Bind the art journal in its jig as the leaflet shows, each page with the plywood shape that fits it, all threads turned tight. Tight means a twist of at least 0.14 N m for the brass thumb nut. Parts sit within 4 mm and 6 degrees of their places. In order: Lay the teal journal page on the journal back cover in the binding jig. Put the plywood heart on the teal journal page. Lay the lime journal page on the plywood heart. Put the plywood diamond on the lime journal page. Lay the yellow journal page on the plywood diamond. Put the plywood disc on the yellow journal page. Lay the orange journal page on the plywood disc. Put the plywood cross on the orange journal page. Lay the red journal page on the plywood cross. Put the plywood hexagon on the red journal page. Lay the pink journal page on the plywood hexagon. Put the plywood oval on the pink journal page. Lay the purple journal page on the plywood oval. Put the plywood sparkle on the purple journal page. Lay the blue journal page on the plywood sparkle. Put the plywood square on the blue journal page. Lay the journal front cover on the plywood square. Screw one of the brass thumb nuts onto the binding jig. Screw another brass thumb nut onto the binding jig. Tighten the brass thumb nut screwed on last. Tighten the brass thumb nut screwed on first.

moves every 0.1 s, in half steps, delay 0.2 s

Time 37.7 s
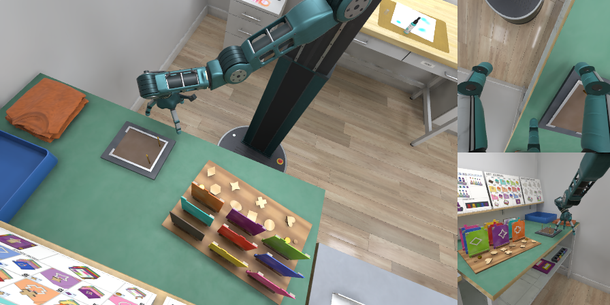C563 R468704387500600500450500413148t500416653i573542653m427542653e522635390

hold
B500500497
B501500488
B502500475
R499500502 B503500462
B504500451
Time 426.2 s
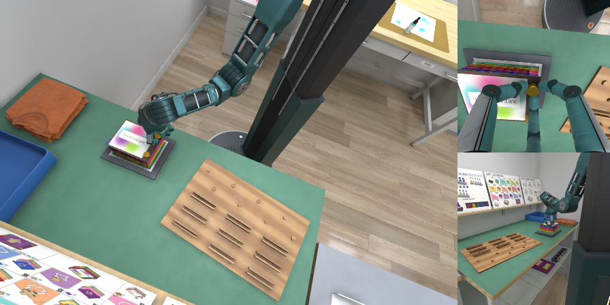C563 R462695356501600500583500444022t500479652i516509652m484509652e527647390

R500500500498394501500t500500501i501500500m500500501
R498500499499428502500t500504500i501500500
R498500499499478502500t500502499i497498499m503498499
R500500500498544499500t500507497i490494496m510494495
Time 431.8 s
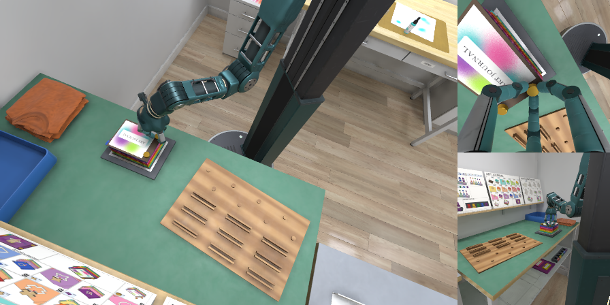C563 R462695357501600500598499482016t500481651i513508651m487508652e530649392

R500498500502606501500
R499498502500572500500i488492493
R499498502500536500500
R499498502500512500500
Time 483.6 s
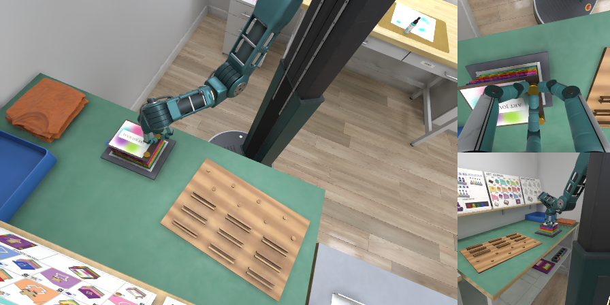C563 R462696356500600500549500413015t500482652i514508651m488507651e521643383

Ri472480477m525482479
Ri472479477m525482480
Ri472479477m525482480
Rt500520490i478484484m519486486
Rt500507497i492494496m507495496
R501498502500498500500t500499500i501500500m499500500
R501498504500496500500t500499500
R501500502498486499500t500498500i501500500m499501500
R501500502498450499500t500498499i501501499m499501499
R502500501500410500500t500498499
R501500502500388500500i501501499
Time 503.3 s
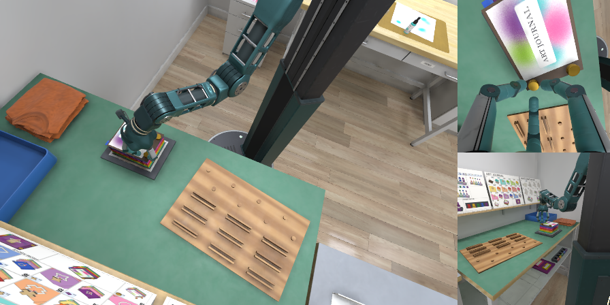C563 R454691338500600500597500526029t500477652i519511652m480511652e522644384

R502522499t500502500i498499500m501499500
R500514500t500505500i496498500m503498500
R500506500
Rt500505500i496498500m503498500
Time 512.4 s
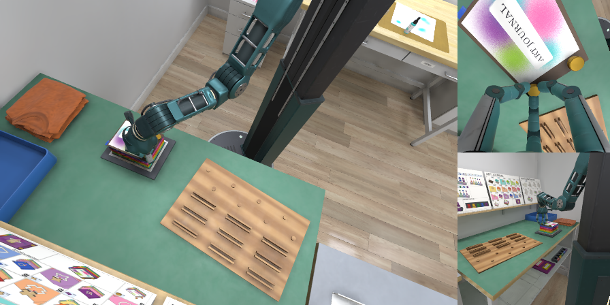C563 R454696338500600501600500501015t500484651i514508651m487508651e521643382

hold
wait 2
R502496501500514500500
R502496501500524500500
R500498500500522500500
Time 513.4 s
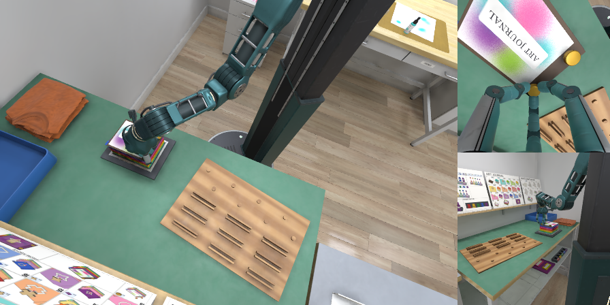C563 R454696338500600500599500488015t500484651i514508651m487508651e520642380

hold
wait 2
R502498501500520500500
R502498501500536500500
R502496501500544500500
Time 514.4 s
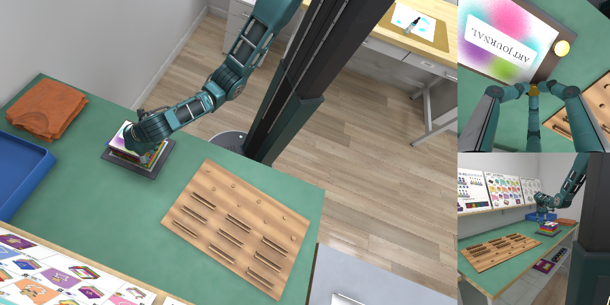C563 R454696338500600500591500458015t500484651i514508651m487508652e518639377

Rt500522487i473484480m527484480
Rt500523486i472483479m528483478
Ri472483479
Ri472483479m528483479
Ri472483479m528483479
hold
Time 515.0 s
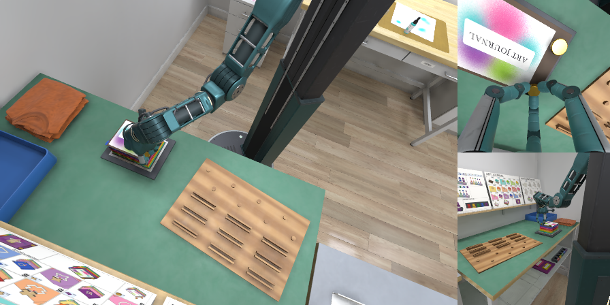C563 R454696338500600500590500457015t500484651i514508651m487508652e518639376

Rt500518490i479486485m522486485
R502496501500504500500t500516492i481488488m520488487
R502496501500514500500i481487487m520487487
R502498499500522500500i480487487m520487487
R501498498502520501500t500519489i478486484m523486484
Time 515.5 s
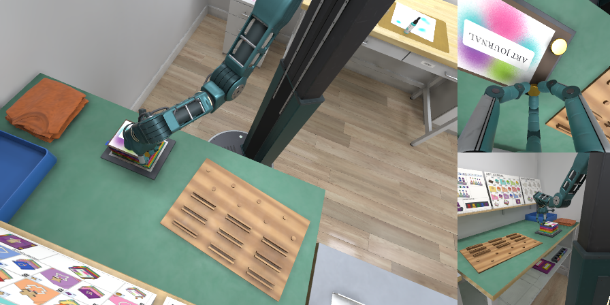C563 R455695338500600500589500455015t500484652i514508651m487508652e517639376

R500498500502512501500t500521488i475484483m525484482
Rt500523486i473483480m527483479
Ri473483480m527483479
Ri473483480m527483479
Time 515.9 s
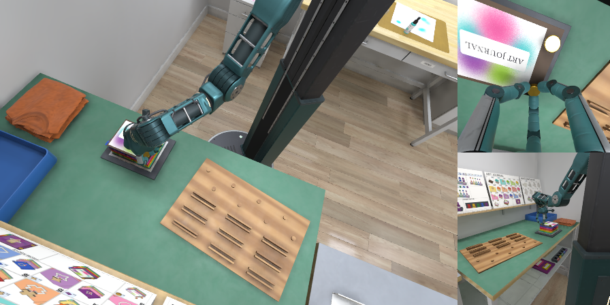C563 R454696338500600501583501445015t500484652i514508651m487508652e516637374

Ri473483480m527483479
Ri473483480m528483479
Ri473483480m528483479
Ri473483480m528483479
Ri473483480m528483479
R502496501500504500500i473483480m528483479
R502496501500520500500i473483480m528483479
R502498501499536502500i473483480m528483479
R502498499499542502500i473483480m528483479
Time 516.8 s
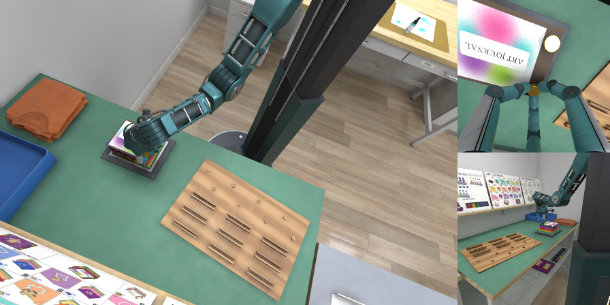C563 R454695338500600501582501443015t500484651i514508651m487508652e516637374

R502498501500540500500i473483480m528483479
R502496501501528498500i473483480m528483479
R502496501500516500500i473483480m528483479
Ri473483480m528483479
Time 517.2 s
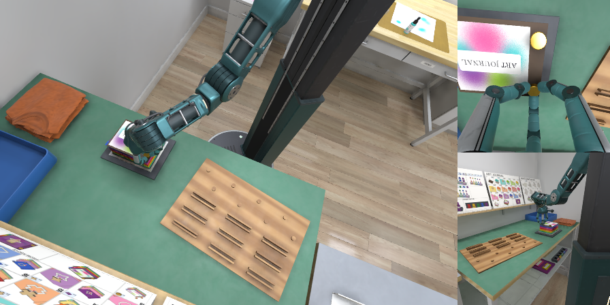C563 R454696338499600500564501423015t500484651i514508651m487508652e513633371

Ri473483480m528483479
Ri473483480m528483479
Ri473483480m527483479
Ri473483480m527483479
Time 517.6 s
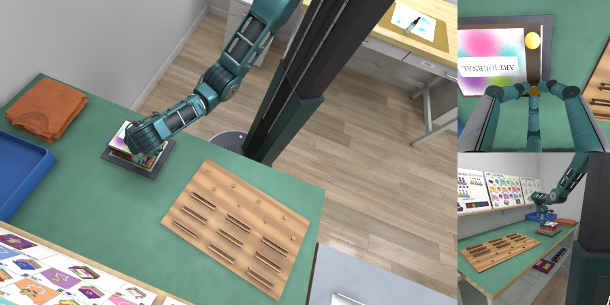C563 R454695338499600501561501421015t500484651i514508651m487508652e512633370

Ri473483480m528483479
Ri473483480m528483479
Ri473483480m528483479
R502498501500504500500i473483480m528483479
R502498501500520500500i473483480m527483479
R502498501500536500500i473483480m528483479
R502496501500544500500i473483480m528482479
R502496501500540500500i473483480m528482479
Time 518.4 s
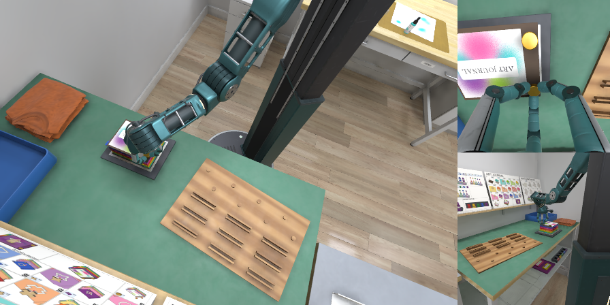C563 R454696338499600500552501414015t500484651i514508651m487508652e511631369

R502496501500528500500i473483480m528482479
R502498499500516500500i473483480m527482479
Ri473483480m527482479
Ri473483480m527482479
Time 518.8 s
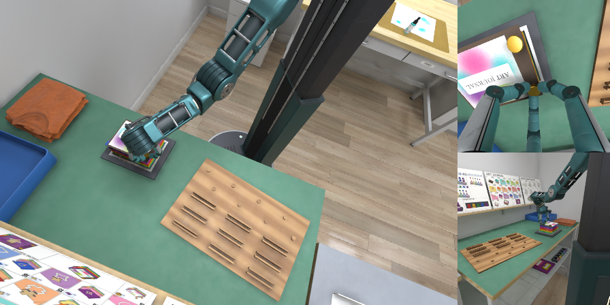C563 R454696338499600501533501406015t500484651i514508651m487508652e508628367

Ri473483480m528482479
Ri473483480m528482479
Ri473483480m527482479
Ri473483480m527482479
Ri473483480m527482479
Ri473483480m527482479
Rt500518490i479486486m522486485
Rt500506497i492495496m508495496
R502496501500498500500t500499500i501500500m499500500
R502498501500496500500t500499500
R500498500500488500500t500499500i501501500m499501500
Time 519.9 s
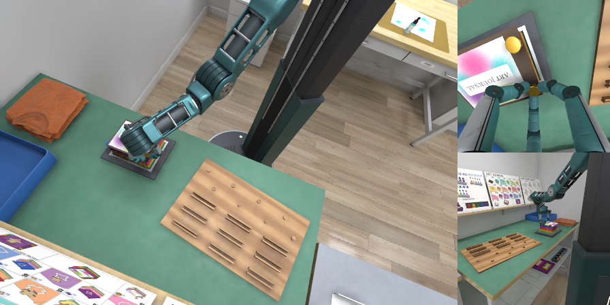C563 R455695338499600501533501406018t500483652i515509652m486508652e507628366

R500500500501456498500t500498499i502501499m499501499
R500500500501422498500t500497499i503502499m498501499
R502500501500404500500i502501500
R502500501499400502500t500499500m497502500
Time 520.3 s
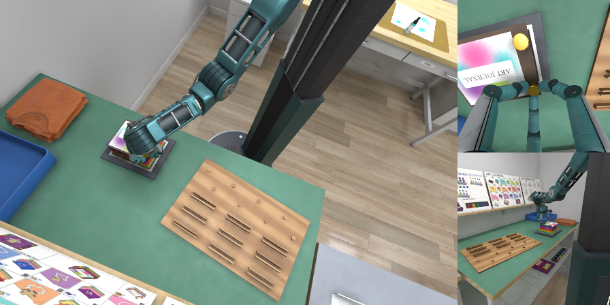C563 R455695338500600501559500419023t500480651i517510651m484509652e511632370

R501500502500400500500t500499501i501501501m497502501
R499500502500400500500t500499501i501501501
R499500502500400500500t500498501
R499500502500406500500
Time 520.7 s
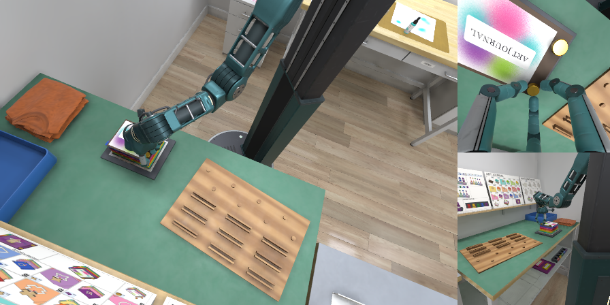C563 R455695337500600501598500478028t500478652i519511652m481511652e519641379

R499500502499436502500
R499500502499468502500
hold
hold
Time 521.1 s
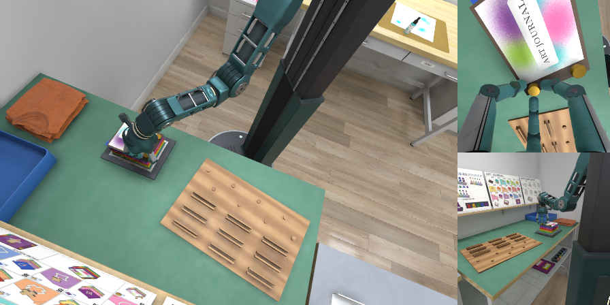C563 R455695338499600501597501525029t500477652i519511652m480511652e522644385

hold
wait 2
R500502500
hold
hold
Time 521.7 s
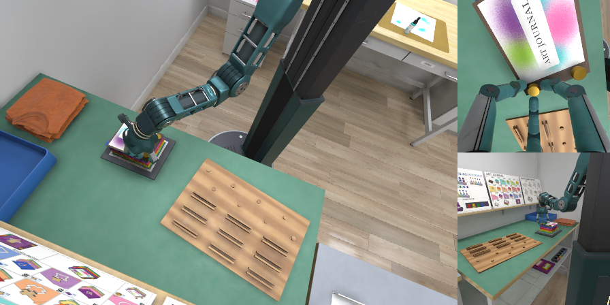C563 R455695338499600501597501526029t500477652i519511652m480511652e522644385

hold
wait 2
R498500499t500502500i498499500m502499500
Rt500505500i496498500m504498500
hold
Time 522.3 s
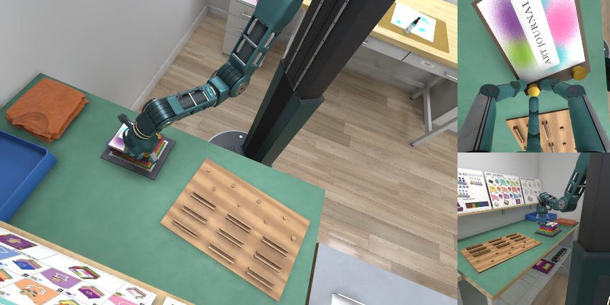C563 R455695338499600501597501526029t500477652i519511652m480511652e522644385

Rt500505500i496498500m504498500
Rt500505500i496497500m504498500
Rt500506498i491495496m508495496
Rt500513492i481489488m519489488
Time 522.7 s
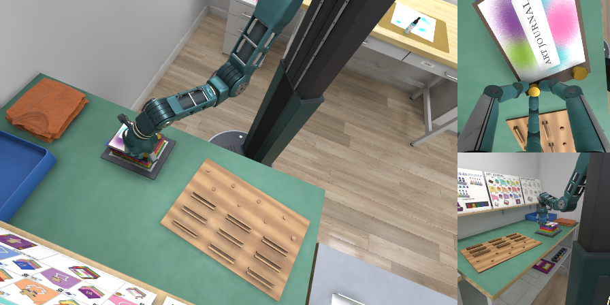C563 R454695338499600501597501526020t500483653i516509653m484509653e522644384

Rt500519488i474485481m526485481
R500500500500502500500t500517489i476486483m523487484
Rt500520488i472484479m527485480
R500498500500504500500t500522487i470483477m529483478
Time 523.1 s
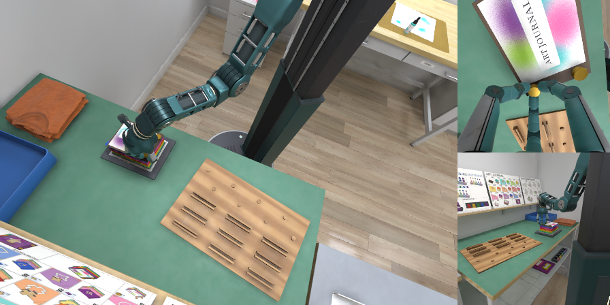C563 R454696338499600501597501525016t500485651i514508652m486508651e522644384

R500498500500506500500i470483476m530483477
R500498500500510500500t500522486
R500498500500514500500
R500498500498516499500
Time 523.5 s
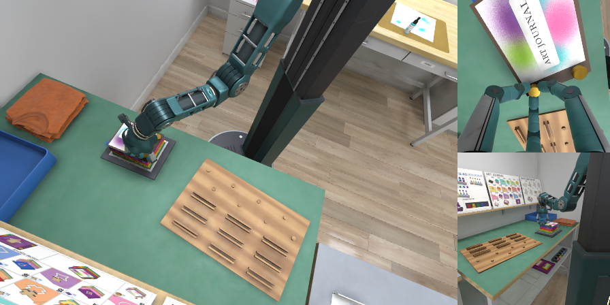C563 R454696338500600501598500522015t500485651i514508651m486508651e522644384

R502498501500512500500
R502498501500506500500
hold
R502498501500502500500
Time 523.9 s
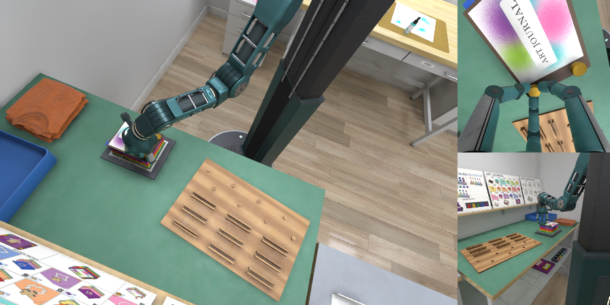C563 R454696338500600501599500514015t500485650i514508651m486508651e522644383

hold
hold
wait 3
R502496499
hold
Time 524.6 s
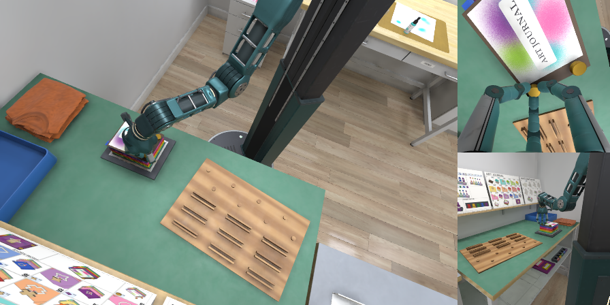C563 R454696338500600501599500513015t500485651i514508651m486508651e521643383

hold
R502496501499512502500
R502496501499524502500
R502496499500522500500
R501498498500512500500
hold
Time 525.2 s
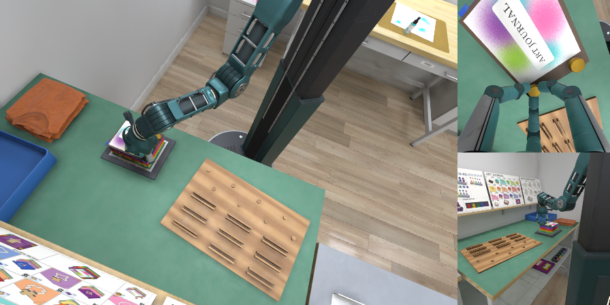C563 R454696338499600500600501502015t500485651i515509651m487508651e521643382

R502496501500502500500
hold
Rt500522487i468482475
hold
hold
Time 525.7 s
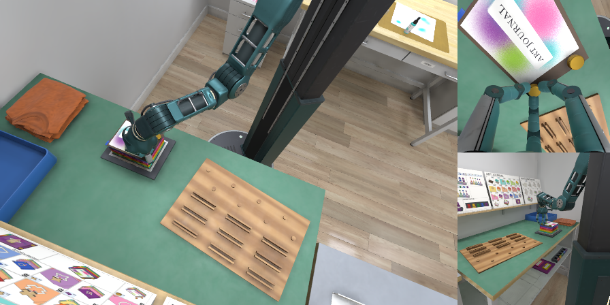C563 R454696338500600501600500500015t500485650i515509652m487508651e521643382

R502498501500512500500
R502498501499524502500
R502498501499522502500
R502498499500512500500
hold
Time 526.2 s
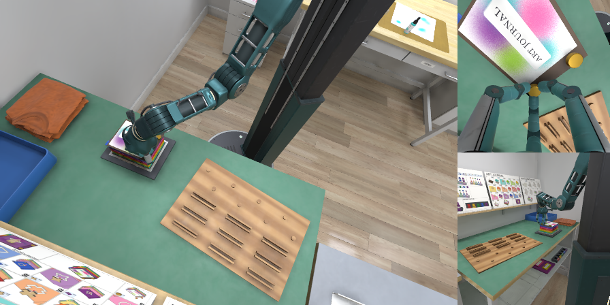C563 R454696338499600500600501490015t500485651i515509651m487507651e521642381

hold
hold
hold
hold
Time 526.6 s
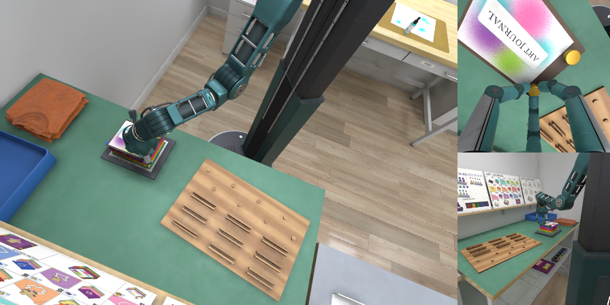C563 R455696338500600501599500487015t500484651i515508651m487507651e520642380

R502498501500514500500
R502498501500524500500
R500498500500520500500
R500498500500512500500i470482476m528484478
hold
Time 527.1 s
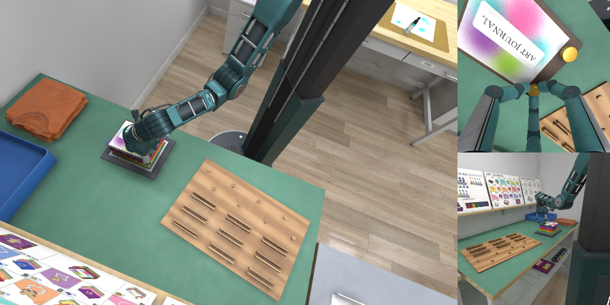C563 R455696338500600500597500477015t500484651i514508651m487507651e520641379

R502496501
hold
hold
hold
R502498501500514500500
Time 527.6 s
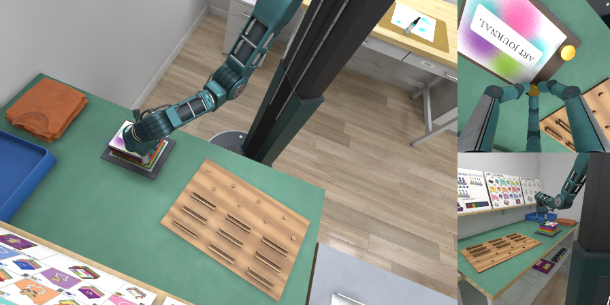C563 R455696338500600500597500475015t500484651i514508651m487507651e519641379

R502498501500524500500
R500498500500522500500i470481477
R501498498500512500500i471481477
Ri471481477
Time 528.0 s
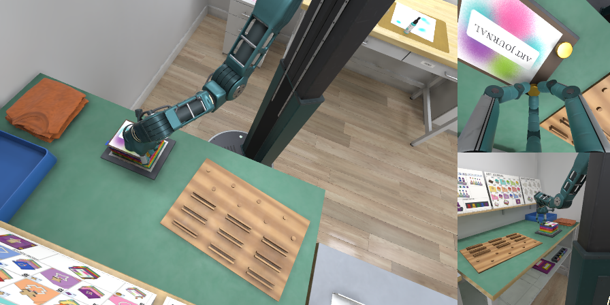C563 R454696338500600500593500464015t500484651i514508651m487507651e518640377

Ri470481477
Ri471481477
Ri471481477
R502496501i471481477
Ri471481477
Ri471481477
Ri471481477
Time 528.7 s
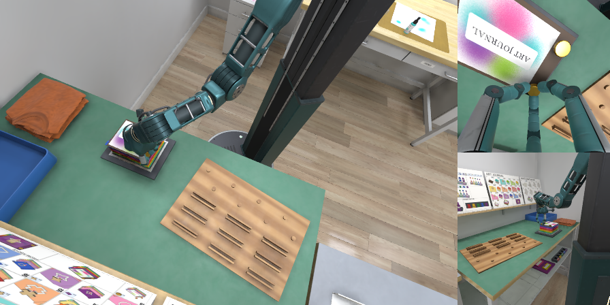C563 R454696338500600500593500463015t500484651i514508651m487507651e518640377

R502498499500506500500i471481477
R502498499500516500500i471481477
R502498501500524500500i471481477
R502496501500522500500i471481477
R502498501500514500500i471481477
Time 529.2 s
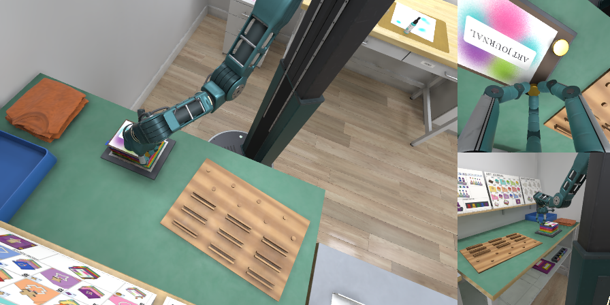C563 R454696338500600500590500455015t500484651i514508651m487507651e517639376

Ri471480477m527485479
Ri471480477m525486481
Rt501525486i472480477
Rt501525486i472480477
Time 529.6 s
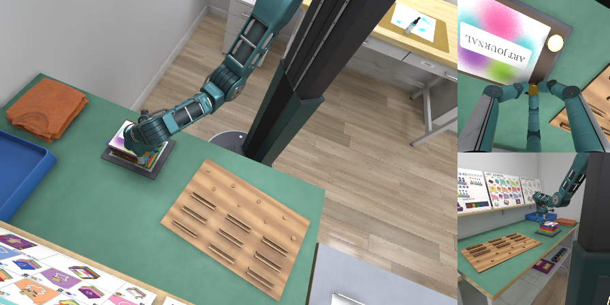C563 R455695337500600500587500451015t500482651i514508651m489506650e517638375

Rt501525486i472480477
R499498502i472480477
Ri472479477m525485481
Rt501525485i472479477m525485481
Rt501519490i478484484m519488487
Rt500507497i492494496m507496496
R501500502t500499500i501500500m499500500
Rt500499500
R501494502t500501499
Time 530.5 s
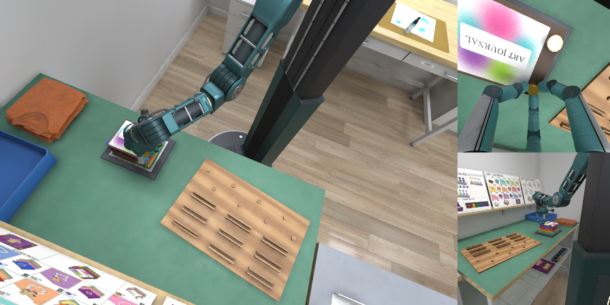C563 R455695337500600500587500450016t500482652i515508652m488507651e517638375

R501476502t500500499
R505454504499498502500t500497500i503502500m498501499
R517432512500488500500t500490500i509505500m489506500
R532420520500478500500t500485501i514508501m484509502
